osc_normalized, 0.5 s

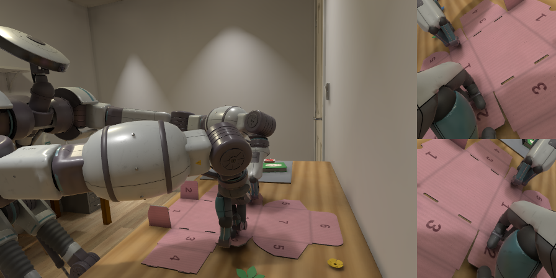R 885 -176 10, 0 -21 -98, 3 98 -21, 20, tips 25 27 135, 26 80 133, 9 54 86. L 890 107 9, 0 22 -98, 2 98 22, 21, tips 25 -26 135, 26 -81 133, 9 -54 88. Base. Camera 1033 -727 351, -32 93 -16, 95 32 -6

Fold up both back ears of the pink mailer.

[0.000, 0.073, 0.112, 0.136, -0.005, 0.005, 0.82, -0.002, 0.003, -0.001, -0.002, 0.021, 0.008, 0.000, 0.000, 0.043, 0.001, -0.072, 0.112, -0.142, 0.004, 0.004, 0.83, -0.009, 0.012, 0.003, -0.006, -0.041, 0.014, 0.000, 0.000, 0.043, 0.000, 0.000, 0.000]
